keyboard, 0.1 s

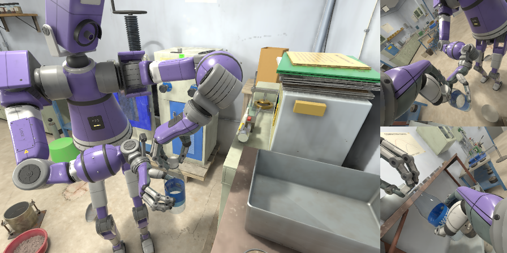R -50 428 374, 93 23 -27, -28 0 -96, 48, tips 15 12 125, 21 74 126, 4 75 125, -12 76 122. L -47 311 379, -1 100 -1, 100 1 4, 22, tips 16 -28 124, 21 -64 125, 5 -65 125, -13 -60 121. Camera 442, 0 49 87, 100 1 0

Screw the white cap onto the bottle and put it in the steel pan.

R> x15 L> e7 x15
